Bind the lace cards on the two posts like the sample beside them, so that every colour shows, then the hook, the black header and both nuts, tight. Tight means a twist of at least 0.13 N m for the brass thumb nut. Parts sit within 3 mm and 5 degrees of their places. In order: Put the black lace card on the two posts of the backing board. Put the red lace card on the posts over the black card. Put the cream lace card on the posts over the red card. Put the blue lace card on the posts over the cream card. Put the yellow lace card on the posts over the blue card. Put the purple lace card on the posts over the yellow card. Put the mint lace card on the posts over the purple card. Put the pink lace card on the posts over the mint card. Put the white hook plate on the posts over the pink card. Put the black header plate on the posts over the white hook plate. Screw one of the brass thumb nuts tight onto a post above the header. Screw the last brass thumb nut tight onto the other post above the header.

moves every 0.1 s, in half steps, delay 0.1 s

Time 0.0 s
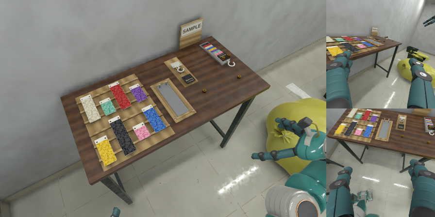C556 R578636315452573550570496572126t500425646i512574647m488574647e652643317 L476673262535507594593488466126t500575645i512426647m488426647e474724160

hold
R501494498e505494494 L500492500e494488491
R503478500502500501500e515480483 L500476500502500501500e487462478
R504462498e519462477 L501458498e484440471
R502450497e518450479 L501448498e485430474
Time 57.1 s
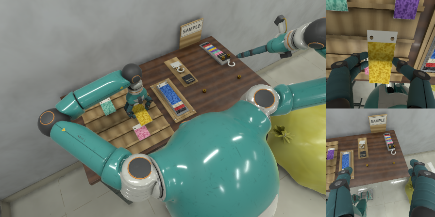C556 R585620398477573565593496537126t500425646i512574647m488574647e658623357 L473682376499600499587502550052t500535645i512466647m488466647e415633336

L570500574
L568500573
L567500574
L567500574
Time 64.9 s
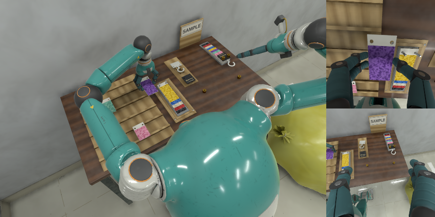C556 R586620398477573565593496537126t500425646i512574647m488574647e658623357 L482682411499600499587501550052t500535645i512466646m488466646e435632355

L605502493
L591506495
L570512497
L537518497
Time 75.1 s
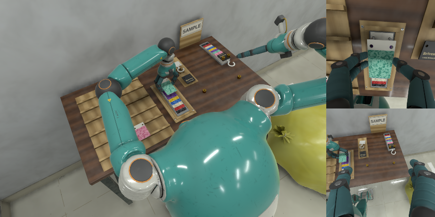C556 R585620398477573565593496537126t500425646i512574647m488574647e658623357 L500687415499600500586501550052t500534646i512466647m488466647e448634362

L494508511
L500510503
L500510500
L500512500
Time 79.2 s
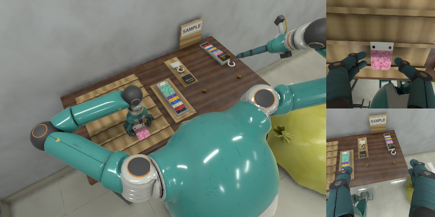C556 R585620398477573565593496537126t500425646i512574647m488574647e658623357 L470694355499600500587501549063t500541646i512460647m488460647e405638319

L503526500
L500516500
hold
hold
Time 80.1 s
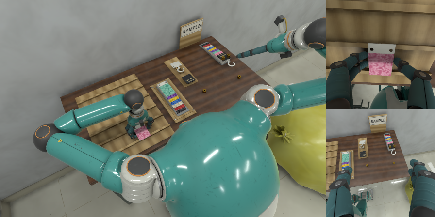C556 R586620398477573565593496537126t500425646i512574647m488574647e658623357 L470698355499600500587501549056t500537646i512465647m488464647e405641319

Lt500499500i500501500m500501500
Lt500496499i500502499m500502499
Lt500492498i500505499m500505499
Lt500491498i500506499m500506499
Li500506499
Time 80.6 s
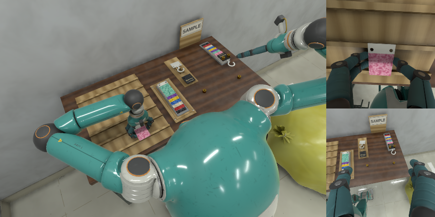C556 R585620398477573565593496537126t500425646i512574647m488574647e658623357 L470698355499600500587501549052t500535645i512466646m488466646e405641319

Lt500492499i500508499m500507499
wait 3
L500498500
L500488500
L500474500e500476500
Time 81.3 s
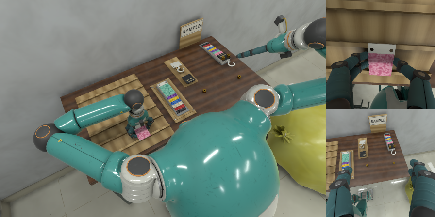C556 R585620398477573565593496537126t500425646i512574647m488574647e658623357 L470697355499600499587501549052t500535645i512467646m488467646e405640319

L502454501
L504438508
L519442539
L535456568
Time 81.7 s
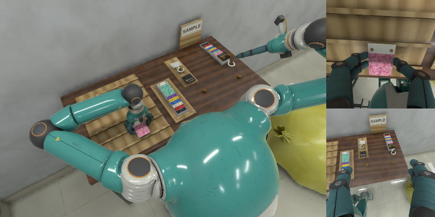C556 R585620398477573565593496537126t500425646i512574647m488574647e658623357 L471687357498600500587501549052t500535645i512467646m488467646e407633323

L545478588498498499500
L549494596
L550500597
L549500598
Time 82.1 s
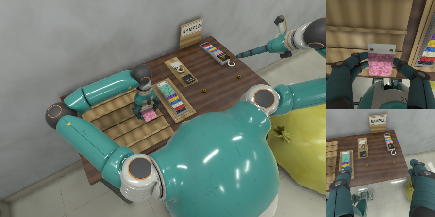C556 R585620398477573565593496537126t500425646i512574647m488574647e658623357 L481682376499600499587502550052t500535645i512467646m488467646e420633341

L549500598e567494567
L549500598
L549500598
L547502594
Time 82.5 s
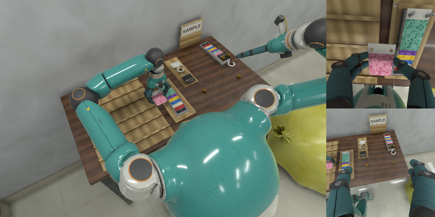C556 R585620398477573565593496537126t500425646i512574647m488574647e658623357 L492682397499600498587502550052t500535645i512467646m488467646e436632355

L541506580
L530512560
L517518535
L505520514
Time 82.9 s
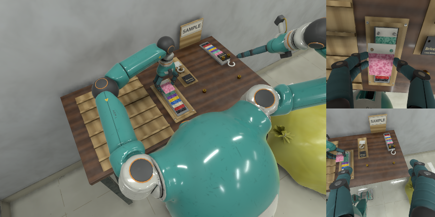C556 R586620398477573565593496537126t500425646i512574647m488574647e658623357 L501684412499600498587502550052t500535645i512467646m488467646e448633362

L499514502503500500500
hold
hold
hold
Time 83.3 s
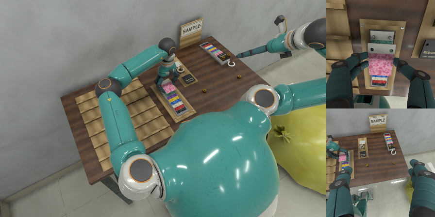C556 R585620398477573565593496537126t500425646i512574647m488574647e658623357 L501686413499600499587501550052t500535645i512467646m488467646e448634362

L492502511
L486504522500498500500
L486504522
L490504517
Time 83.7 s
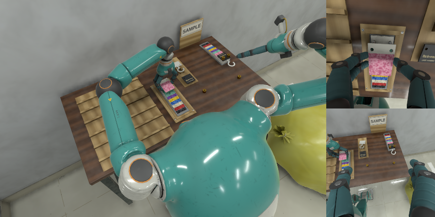C556 R585620398477573565593496537126t500425646i512574647m488574647e658623357 L499687417499600499586501551052t500535645i512467646m488467646e449634362

L493506510
L498508503
L500510500
L500514500
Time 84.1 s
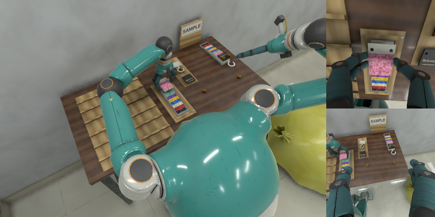C556 R585620398477573565593496537126t500425646i512574647m488574647e658623357 L498689418499600499586501551052t500535645i512467646m488467646e449635362

L500518500
L501518498
hold
L500504500
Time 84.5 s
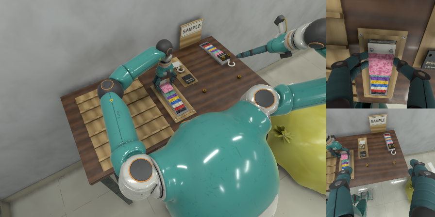C556 R585620398477573565593496537126t500425646i512574647m488574647e658623357 L498692418499600499586501551052t500535645i512467646m488467646e449637362

hold
hold
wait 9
R491506508494510508500t500504500i500496500m500496500e497492515 L500506500t500493499i500505499m500505499
R483514517485524517500t500512500i500488500m500488500e493484530 L500510500t500498500i500502500m500502500
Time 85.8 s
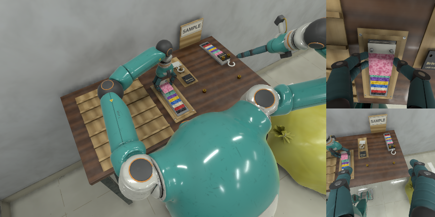C556 R585620399477573564594499535126t500426646i512573647m488573647e658622359 L498692418499600499586501551052t500535645i512467646m488467646e449637362

R469524529477538525500e487468531 L499510502t500501500i500499500m500499500
R456532540472548531500t500510499i500490499m500490499e483456530 L500506500t500502500i500498500m500498500
R446538550471554533500t500507499i500489499m500489499e476448542 Lt500503500i500496500m500496500
R438544557471556533500t500506500i500489500m500489500e467450562 L500498500t500504500i500495500m500495500
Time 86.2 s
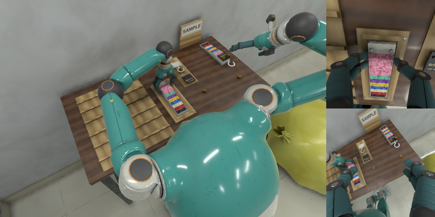C556 R576627407480580556597524500100t500440645i512558647m488558647e654613367 L498694418499600499586501551056t500538646i512464647m488465646e449637362

R436548560472556531500t500506500i500488500m500488500e457464585 L499488502
R436548560473558530500t500506500i500487497m500487497 L499472502
R434548559474560528500t500508500i500488493m500488493 L496452499
R434548559475562527500t500508500i500490490m500490490 L489438494i500499500m500499500
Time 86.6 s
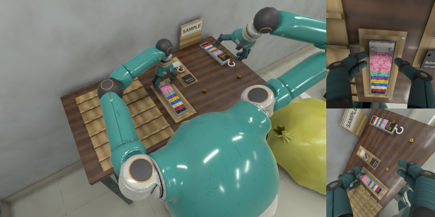C556 R562638420483587546579539454077t500447645i512541643m488541643e643609389 L498688418499600499586501551063t500541646i512461647m488461646e449634362

R433548560474562525500t500509498i500495493m500495493 L462436487506502502500
R435548561475562524500t500509495i500496494m500496494e425548599 L434442479514504505500
R434548559476564519500t500509491e424546583 L417450471522508507500
R433546557477564518500t500505494i500499498m500499498 L414456469528510509500
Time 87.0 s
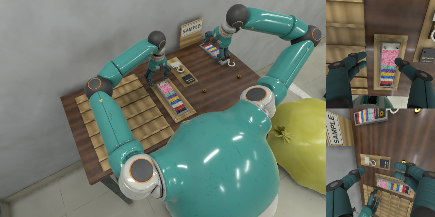C556 R548649434487593535541537417058t500459641i512534635m488534635e627619412 L485675414496599510588499548063t500541646i512460647m488460646e436627355

R434548559478564516500t500504493 L411460469528510509500
R436548560479566515500t500503497 L413458470530510510500
R434548559479566512500t500504501i500496499m500497499 L411462469529510511500
R434546559479566512500t500499502i500500499m500500499 L409466468529510511500
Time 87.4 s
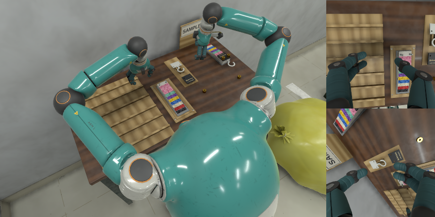C556 R534660447491597524492523403052t500464635i512534634m488534634e610629424 L466666408491594533591495540063t500541646i512460647m488460646e418624338

R434548559480568510500t500501499i500499500m500499500 L407472468531510513500
R437552558481568506500t500500496i500502500m500501500 L405480467531510513500
R437554558482568504500 L402482468529510514500
R440556555483568503500m500501500 L404482469529508514500
